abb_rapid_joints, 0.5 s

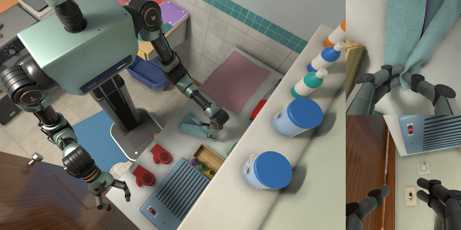R joints -4 12 137 7 -83 -81, 511 -260 1211, 77 0 -64, 0 100 0, 45, tips 0 -32 145, 12 31 146, -12 30 146. L joints 17 8 68 8 -85 -57, 506 303 903, 0 0 -100, -58 81 0, 0, tips 0 8 142, 12 -7 145, -12 -9 145. Torso joints 938. Base. Camera 617 -85 2033, -28 24 -93, 65 76 0
T_ROB_R: MoveAbsJ [-3.7,11.9,137.1,7.1,-82.7,-81.3], vmax, fine, tool0;
T_ROB_R: g_MoveTo 45.3;
T_ROB_R: Set_thumb [0.0,-32.0,145.2];
T_ROB_R: Set_index [11.5,30.6,146.5];
T_ROB_R: Set_middle [-11.5,30.1,146.4];
T_ROB_L: MoveAbsJ [17.5,8.0,67.6,7.7,-85.4,-57.3], vmax, fine, tool0;
T_ROB_L: g_MoveTo 0.0;
T_ROB_L: Set_thumb [0.0,7.7,142.1];
T_ROB_L: Set_index [11.5,-6.8,144.7];
T_ROB_L: Set_middle [-11.5,-8.7,144.6];
Set_torso [938.4];
Set_base [0.0,0.0,0.0];

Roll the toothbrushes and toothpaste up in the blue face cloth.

T_ROB_R: MoveAbsJ [-3.8,11.9,137.1,7.1,-82.7,-81.2], vmax, fine, tool0;
T_ROB_R: g_MoveTo 45.4;
T_ROB_R: Set_thumb [0.0,-32.1,145.2];
T_ROB_R: Set_index [11.5,31.0,146.8];
T_ROB_R: Set_middle [-11.5,31.1,146.1];
T_ROB_L: MoveAbsJ [18.1,7.2,66.5,6.9,-84.8,-56.7], vmax, fine, tool0;
T_ROB_L: Set_thumb [0.0,-8.6,133.3];
T_ROB_L: Set_index [11.5,8.0,137.7];
T_ROB_L: Set_middle [-11.5,6.3,137.5];
Set_base [-0.1,0.2,0.0];
